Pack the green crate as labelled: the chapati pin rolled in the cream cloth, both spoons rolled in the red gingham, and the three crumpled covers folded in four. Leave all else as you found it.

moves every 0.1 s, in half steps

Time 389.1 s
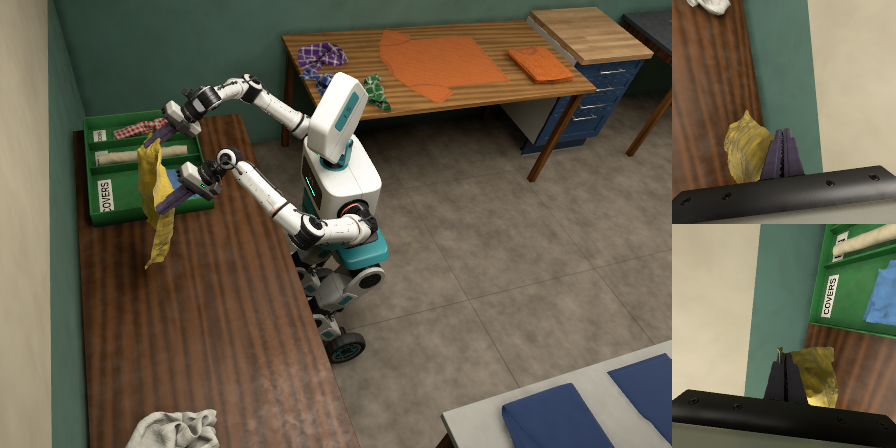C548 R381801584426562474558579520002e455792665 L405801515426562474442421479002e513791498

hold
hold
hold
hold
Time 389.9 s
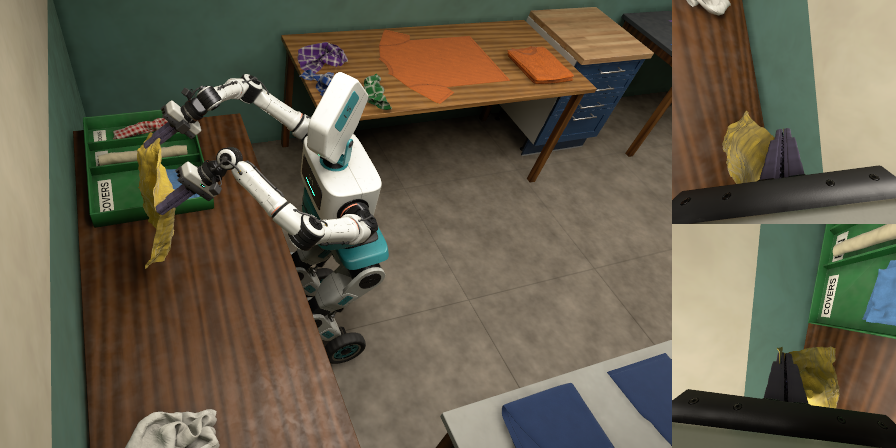C548 R381801584426562474558579520002e455792665 L405801515426562474442421479002e513791498

hold
hold
hold
hold
hold
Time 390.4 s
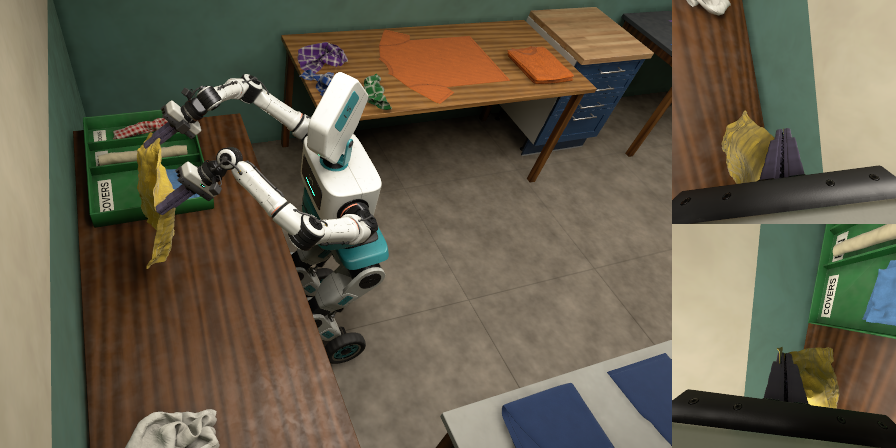C548 R381801584426562474558579520002e455792665 L405801515426562474442421479002e513791498

hold
hold
hold
hold
R499516502 L501516496
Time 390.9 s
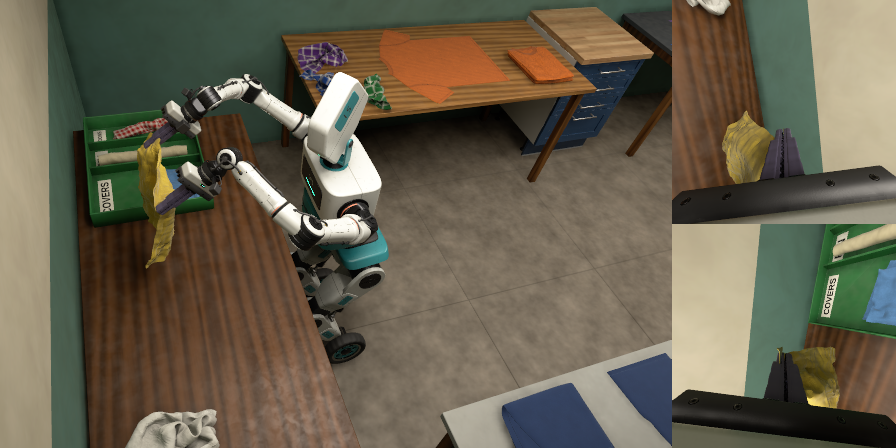C548 R381801584426562474558579520002e455792665 L405801515426562474442421479002e513791498

R498534507502500499500 L503534491
R496542507501500498500 L503542489501500498500
R497538505 L504540486
R498538507499500498500 L505538488501500498500
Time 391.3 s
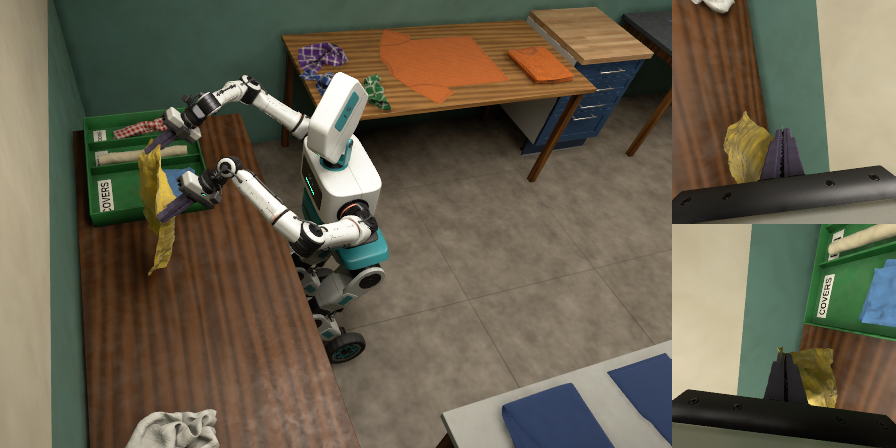C548 R381809585426563474559578521002e453795668 L406809513426562474441422479002e515795493

R499538509501500498500 L504540486
R499540509501500498500 L504542486501498496500
R499540509501500496500 L506540486501498496500
R508538512500500494500e499508517 L514540492500498494500e510508486
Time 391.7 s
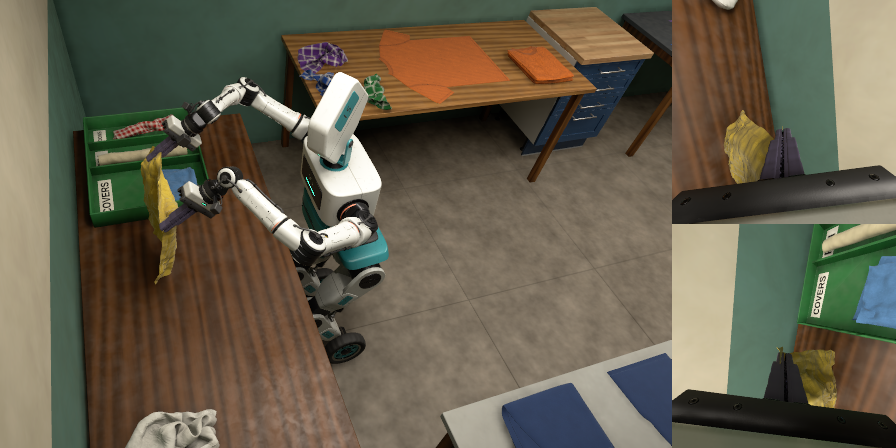C548 R381818586428564475561577522002e452799670 L407817512427564476439423479002e516799490

R519538515502500493500 L524540495501498491500e511504488
R524536516502500493500 L529538499501498491500
R526538517503500491500 L532542501501496489500
R533540519503500489500 L537542503503496489500
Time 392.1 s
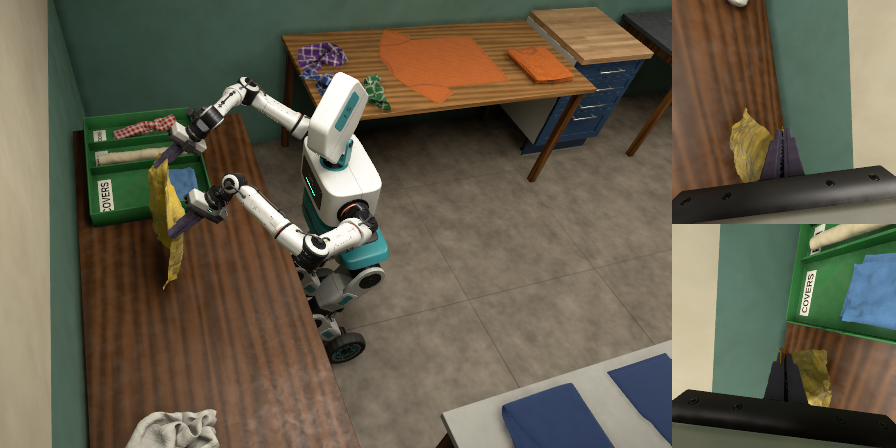C548 R386826588431569476564573523002e452801673 L412826513431569477435427478002e518801487

R542538523502502487500 L545542505502496487500
R547538523502502487500 L550542506502498487500
R547540523505500488500 L550544508504498486500
R545540524505500488500 L549544508504496486500
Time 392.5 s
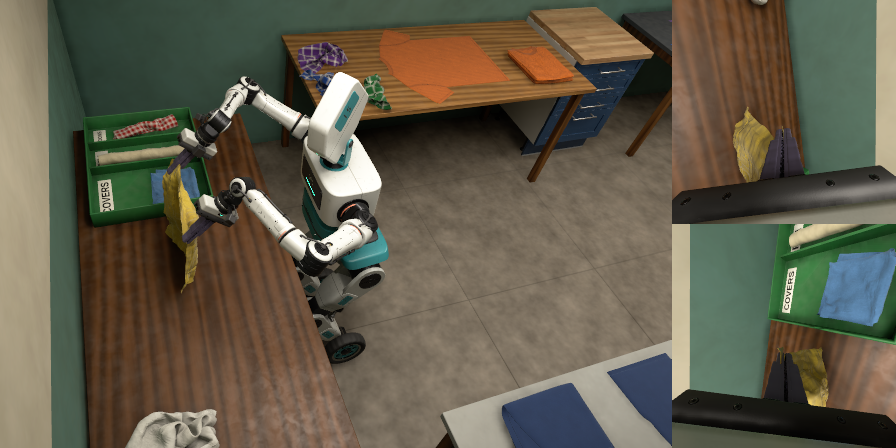C548 R396835591437575478570567525002e452803677 L423835517437575480429434476002e521803483

R547540523504500486500e505504522 L549544510502496485500e512500492
R547540523504500486500e506502521 L550544508502496485500
R547540523504500486500 L550542508502498487500
R547542523504500486500 L550542508502498487500
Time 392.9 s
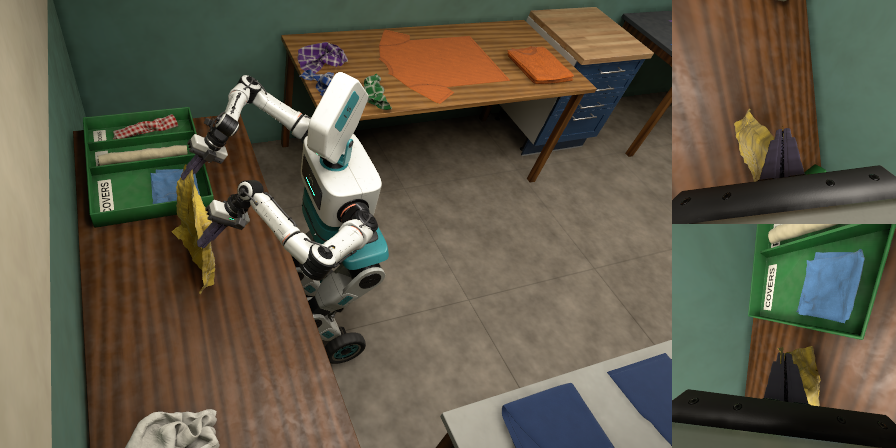C548 R407845595444581481576559527002e452804681 L433844521444581482424441474002e524804481

R547540523502500487500 L551542510502496487500
R547540523504500486500 L549544510502498485500
R547540523504502486500 L549544508502498485500
R546542521504502486500 L550544508504498484500
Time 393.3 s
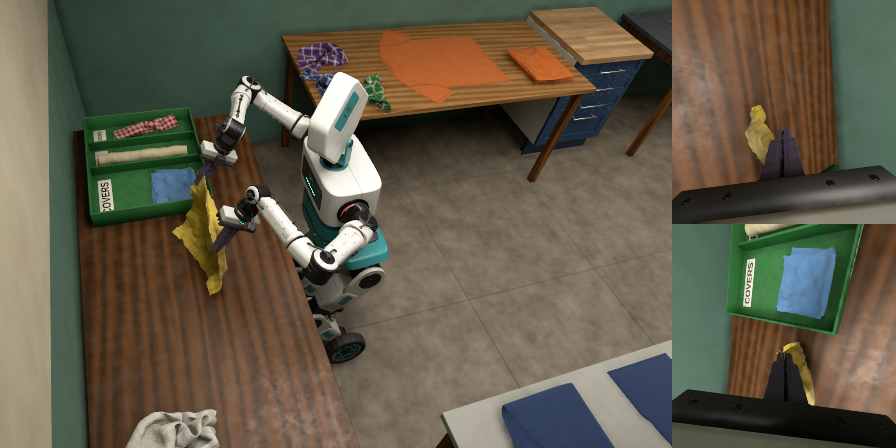C548 R417854599452586483581551528002e453807684 L444853524451586484419449472002e525807479

R546542521506500486500 L551544510504498484500
R547542523505500484500 L551546510503498482500e505504496
R547542523505500484500 L551546510503496482500
R549544523505500484500e502508514 L549544510504498484500
